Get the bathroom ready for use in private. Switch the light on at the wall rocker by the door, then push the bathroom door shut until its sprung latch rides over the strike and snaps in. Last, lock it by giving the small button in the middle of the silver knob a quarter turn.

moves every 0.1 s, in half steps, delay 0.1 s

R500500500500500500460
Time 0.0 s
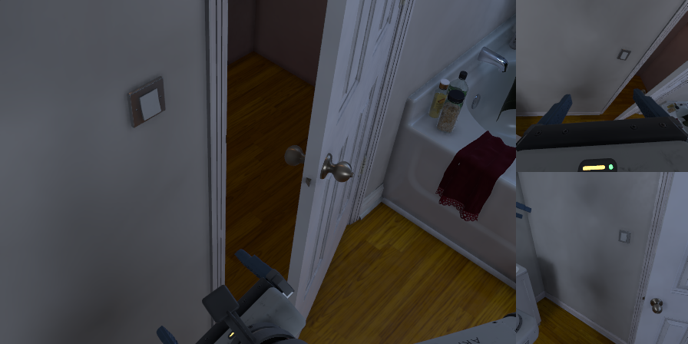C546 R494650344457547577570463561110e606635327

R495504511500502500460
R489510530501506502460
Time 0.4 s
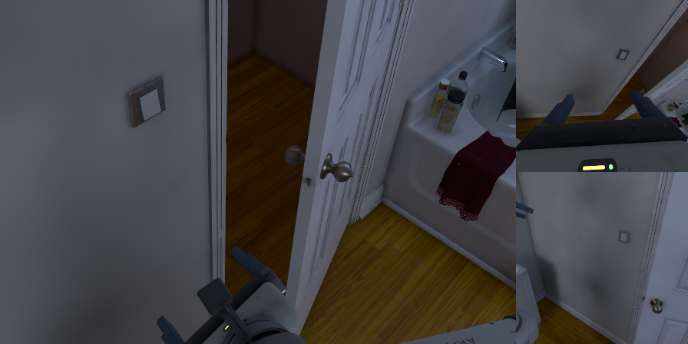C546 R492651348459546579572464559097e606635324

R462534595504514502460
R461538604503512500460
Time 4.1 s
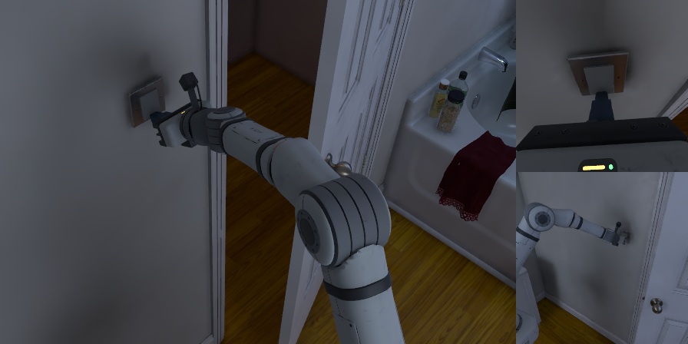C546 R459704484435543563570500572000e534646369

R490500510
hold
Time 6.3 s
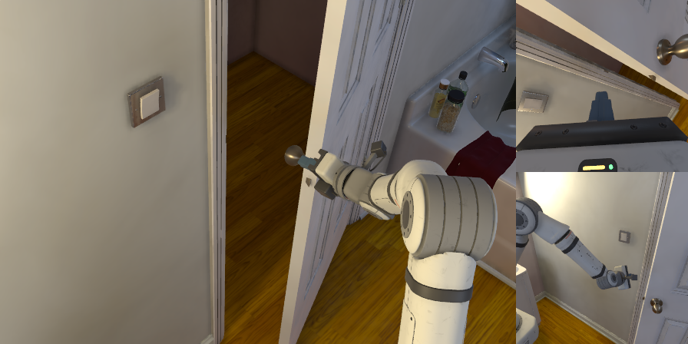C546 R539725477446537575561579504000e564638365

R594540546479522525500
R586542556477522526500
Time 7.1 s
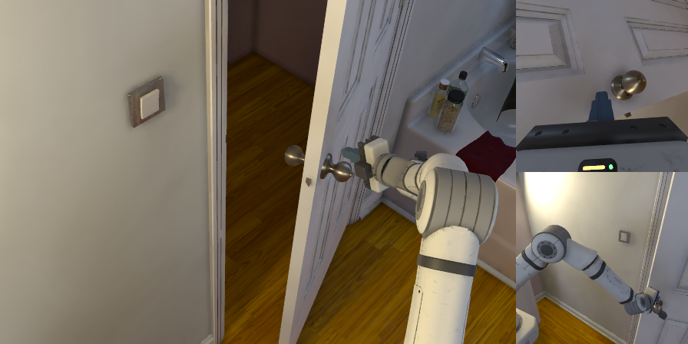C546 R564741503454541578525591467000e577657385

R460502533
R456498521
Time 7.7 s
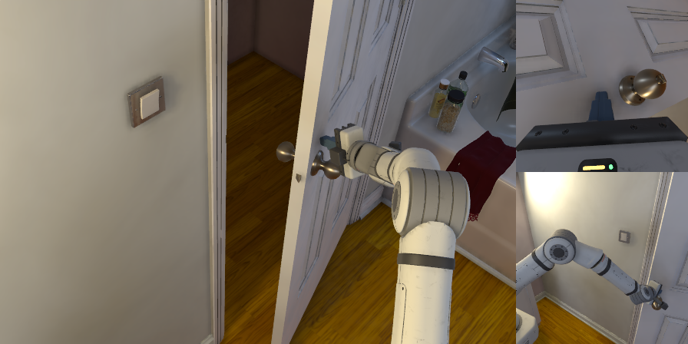C546 R551741512455542579521591464000e570662391

R416500545
R420502547
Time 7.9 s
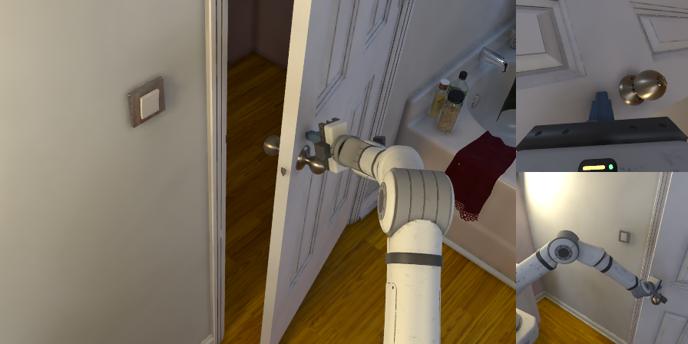C546 R542742517455542579521591464000e566665393

R423500550
R427500549500500500500
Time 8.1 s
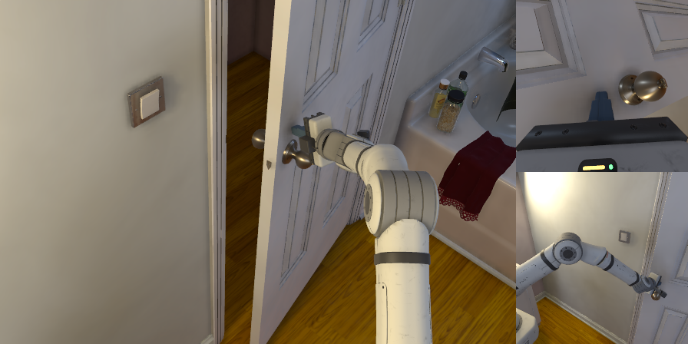C546 R535742522455542579521591464000e562668396

R430498547
R438500544
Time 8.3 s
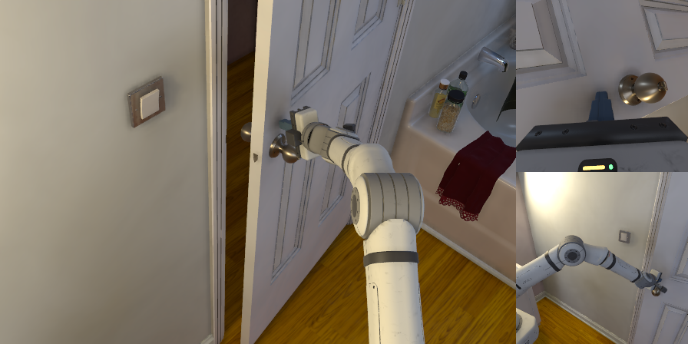C546 R527742527455542578521591464000e558672398

R447498543
R452500539
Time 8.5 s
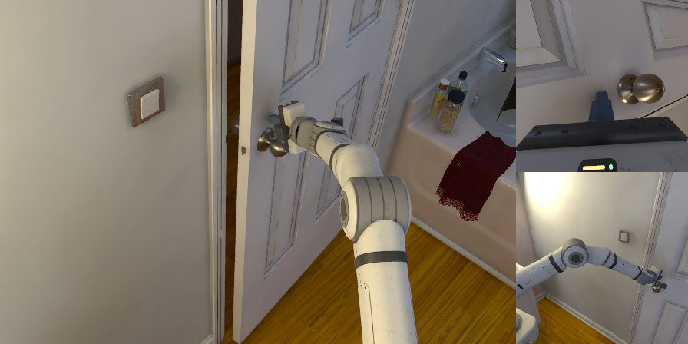C546 R521742531454542578521591464000e555677401

R457500536
R461500532
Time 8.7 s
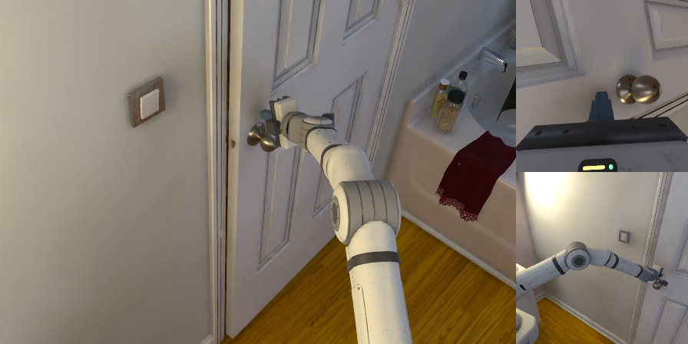C546 R516742535454542578521591464000e552681403

R468500530
R471498525500500500500
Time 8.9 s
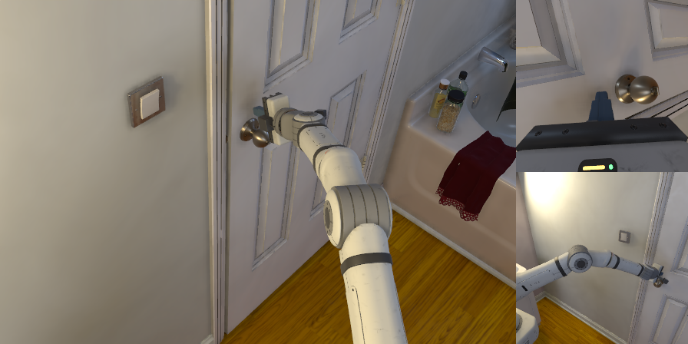C546 R513742538455542579521591464000e550686405

R476498522
R476498522
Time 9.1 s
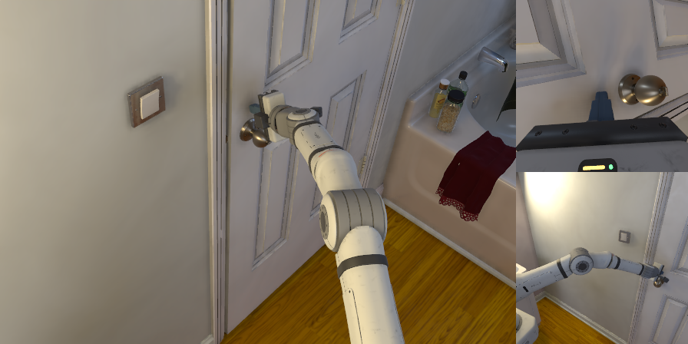C546 R511742540455542578521591463000e549690406

R480500517
R490500510
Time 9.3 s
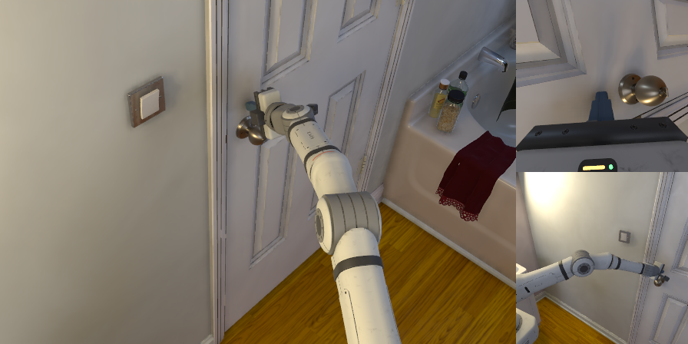C546 R509741542455542578521591463000e548693407

hold
hold
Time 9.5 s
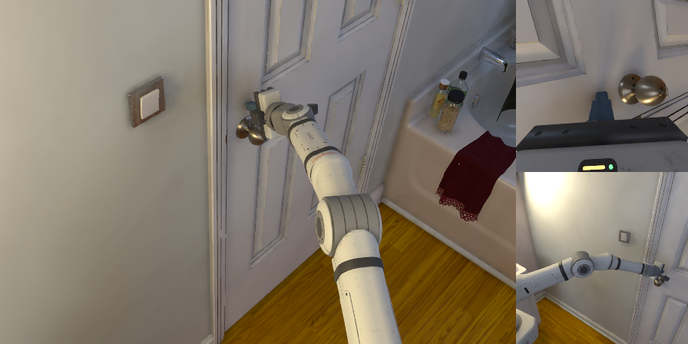C546 R509741542455543578521591463000e547694407

R500500500504498502513
R511500487506496505500
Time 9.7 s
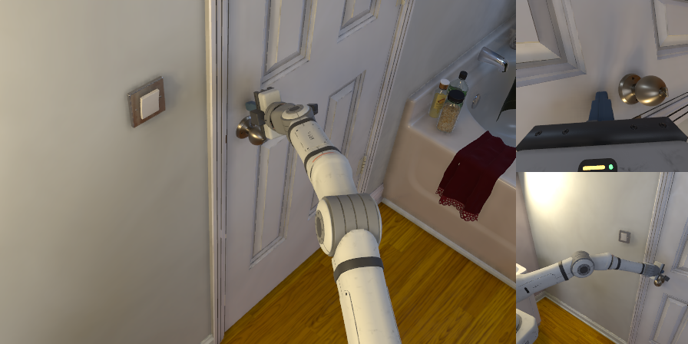C546 R509741542454543578521591463000e548694407

R526500472511492509500
R542498458515490511500
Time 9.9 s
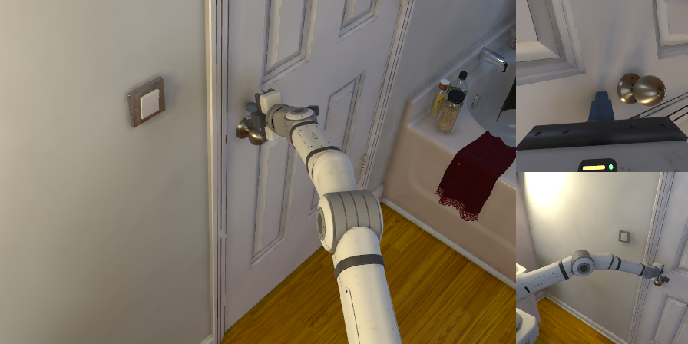C546 R509742541452540578520592466003e548692407

R550504453519486516500
R552514449523482518500
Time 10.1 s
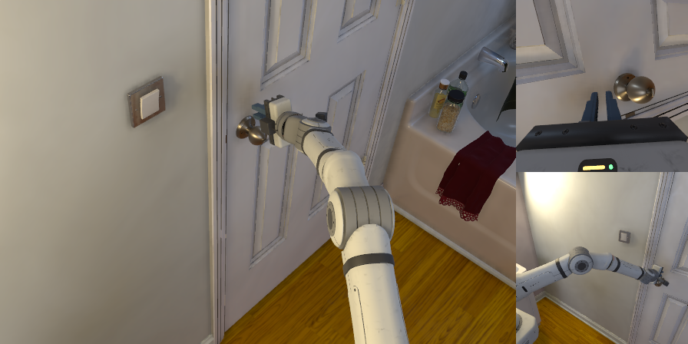C546 R514742536447533578518594472013e552687405

R553526447527480520500
R550538450527480520500
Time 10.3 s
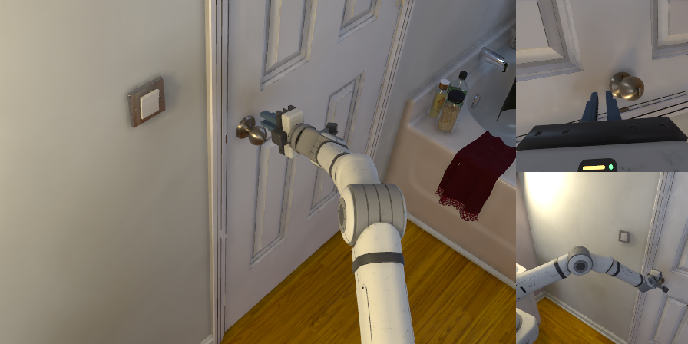C546 R519744531441523577513597481013e556685405

R537550462524480520500
R520560476523482518500
